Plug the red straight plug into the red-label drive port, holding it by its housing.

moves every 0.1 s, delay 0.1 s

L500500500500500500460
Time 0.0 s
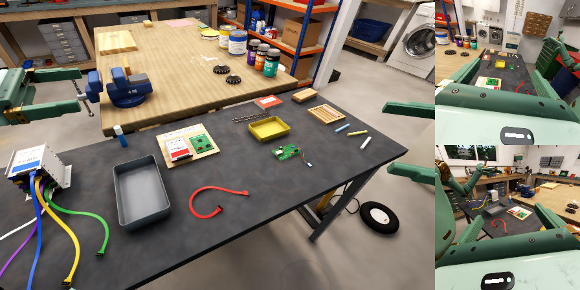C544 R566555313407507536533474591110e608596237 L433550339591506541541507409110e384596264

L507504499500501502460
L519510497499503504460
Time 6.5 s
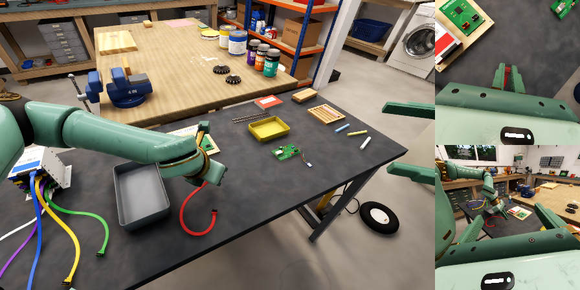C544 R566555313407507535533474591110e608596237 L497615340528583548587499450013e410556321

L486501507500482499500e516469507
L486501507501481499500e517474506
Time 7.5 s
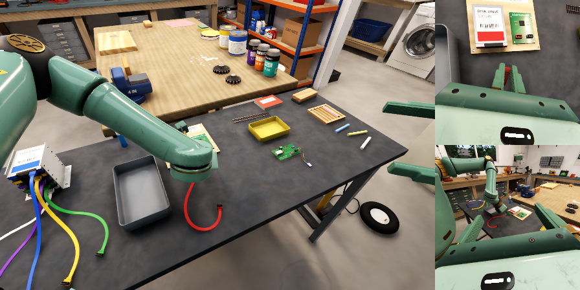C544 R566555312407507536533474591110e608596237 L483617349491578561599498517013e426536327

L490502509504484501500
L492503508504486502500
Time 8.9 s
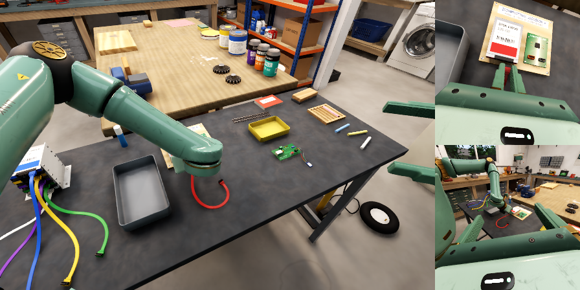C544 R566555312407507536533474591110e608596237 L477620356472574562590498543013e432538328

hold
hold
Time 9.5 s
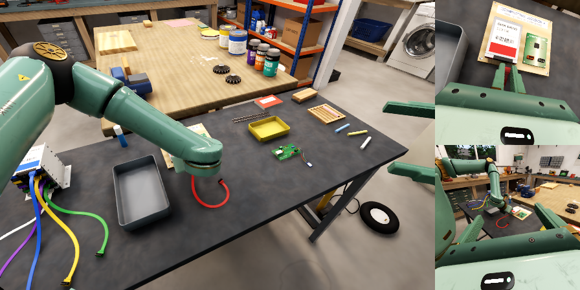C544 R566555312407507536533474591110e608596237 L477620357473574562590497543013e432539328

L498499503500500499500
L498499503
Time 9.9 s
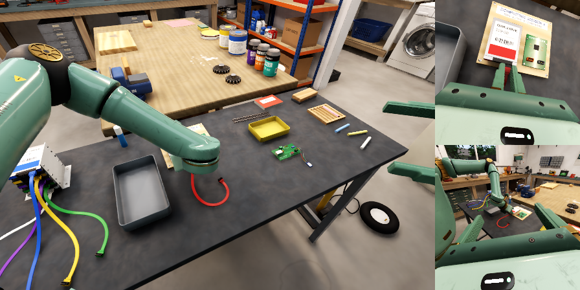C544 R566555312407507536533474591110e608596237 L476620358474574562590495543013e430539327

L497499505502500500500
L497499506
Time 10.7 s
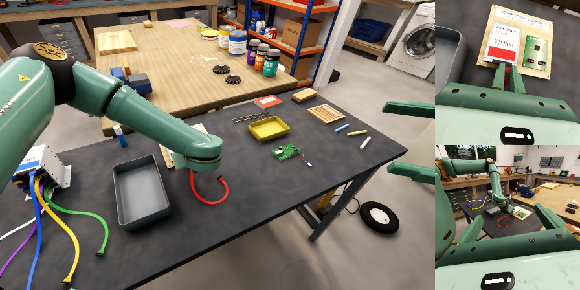C544 R566555313407507535533474591110e608596237 L476620359471574561590501543013e431539328

L495499509
L496499508503500499500
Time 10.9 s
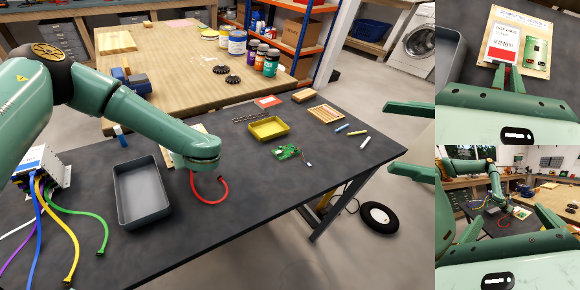C544 R566555313407507536533474591110e608596237 L476620360472574561590499543013e430539328

L498499504502499499500
L499499501501499500500
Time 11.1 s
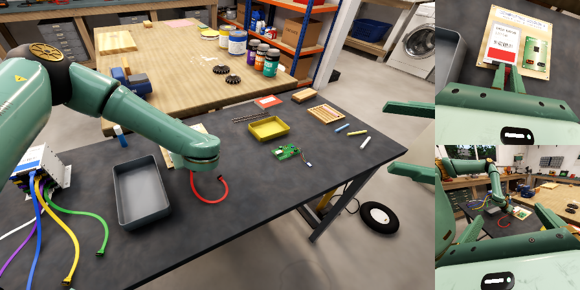C544 R566555313407507536533474591110e608596237 L476620360472574562590498543013e430539328

L500499499
L501499498500500500500
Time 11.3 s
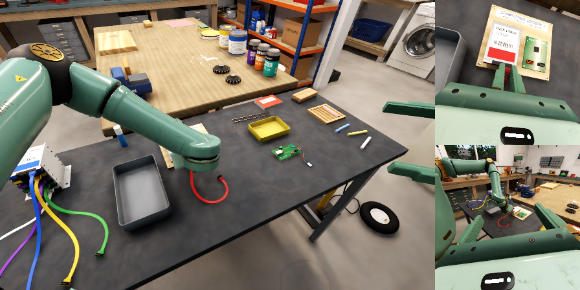C544 R566555312407507535533474591110e608596237 L476620359472574561590498543013e430539327

hold
hold
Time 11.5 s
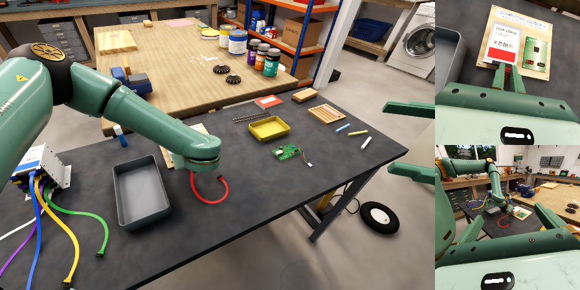C544 R566555312407507536533474591110e608596237 L476620359472574562590498543013e431539327

L500499497500500499521
hold
L501499497500500500500
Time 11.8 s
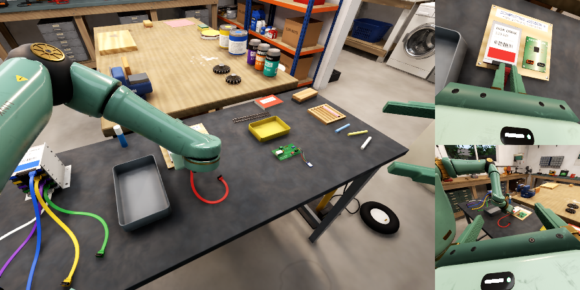C544 R566555312407507536533474591110e608596237 L476620359472574562590498543013e430539327

hold
hold
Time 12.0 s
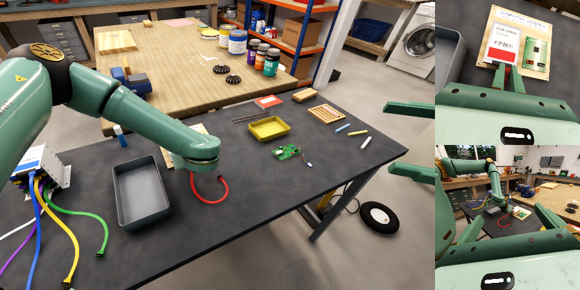C544 R566555312407507536533474591110e609596237 L476620359472573562590498543013e431539327

hold
hold
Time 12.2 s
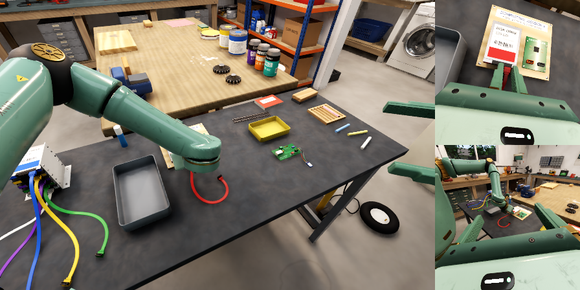C544 R566555312407507536533474591110e609596237 L476620359472573562590498543033e431539327

hold
L500497498
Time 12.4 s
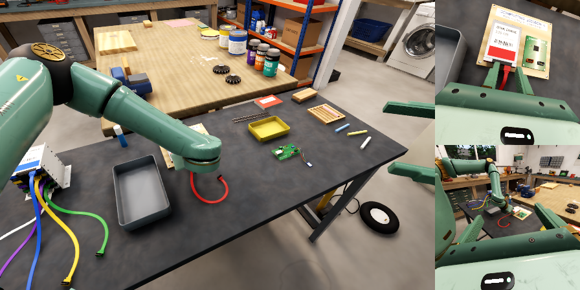C544 R566555312407507536533474591110e608596237 L476620359472574562590498543034e431539328

L502492494
L505483488e505485499
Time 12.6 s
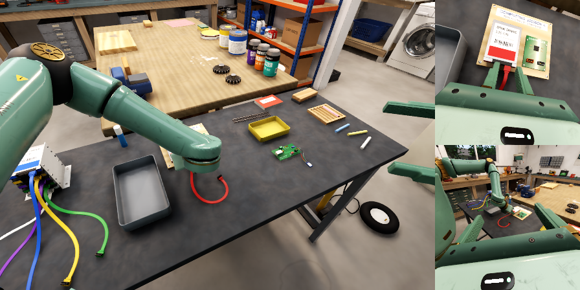C544 R566555312407507535533474591110e608596237 L476619358472574562590498543034e431539327

L509472482
L511467478
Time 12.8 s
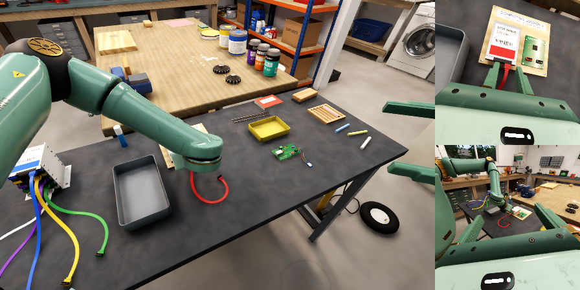C544 R566555313407507535533474591110e608596237 L477616356472574562590498543034e432536327

L511467477
L509472481
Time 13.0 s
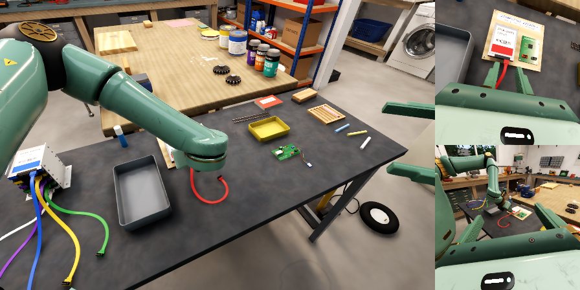C544 R566555313407507535533474591110e608596237 L480609352473574562590498543034e433531327

L506481487
L503489492
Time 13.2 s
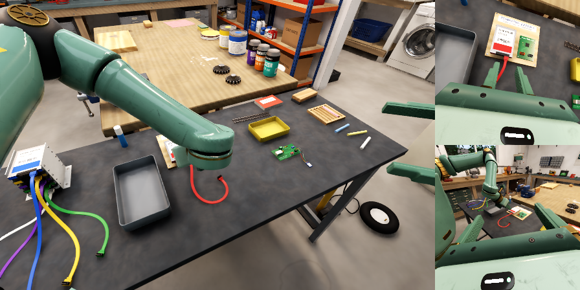C544 R566555313407507535533474591110e608596237 L481604348473574562590498543034e435526326

hold
hold
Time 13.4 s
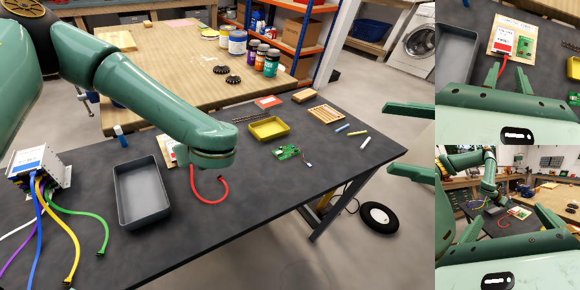C544 R566555313407507535533474591110e608596237 L482600345472574562590498543034e435525326

L500500500
hold
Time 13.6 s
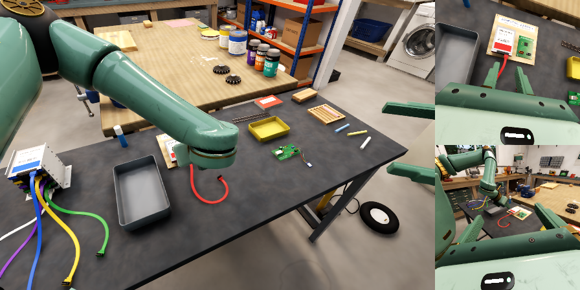C544 R566555313407507535533474591110e608596237 L482600345472574562590498543034e435525326

hold
hold
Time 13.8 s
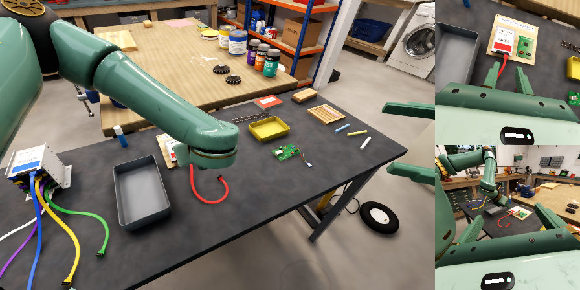C544 R566555313407507536533474591110e608596237 L483600345472574562590498543034e436525326

hold
hold
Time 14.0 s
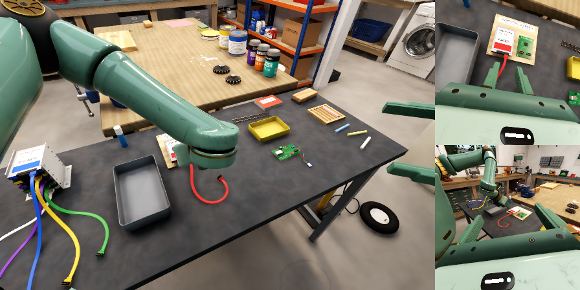C544 R566555313407507536533474591110e608596237 L483600345472574562590498543034e436525326

hold
hold
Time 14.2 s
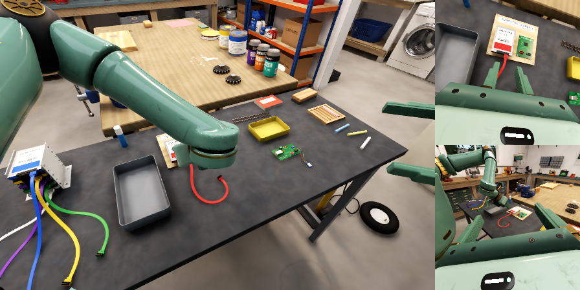C544 R566555313407507536533474591110e608596237 L483600345472574562590498543034e436525326

done
